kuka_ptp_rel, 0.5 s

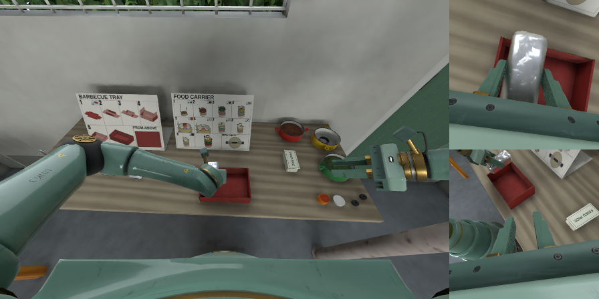R joints 61 101 -80 124 -57 43 -84, 346 -327 309, 35 69 -64, 89 -45 0, 28. L joints 71 20 -110 108 53 -96 -45, 428 51 132, 57 1 -82, 0 -100 -1, 54. Torso joints 411. Base. Head 0 52. Camera 118 -1 682, 62 0 -78, 0 -100 0

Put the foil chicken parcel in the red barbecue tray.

R: PTP_REL {A1 0.03, A2 -0.01, A3 -0.08, A4 -0.15, A5 0.15, A6 0.09, A7 -0.24}
L: PTP_REL {A1 -1.01, A2 -1.99, A3 -0.06, A4 -2.45, A5 -0.51, A6 0.43, A7 -0.03}
L: GRIP(52.5)
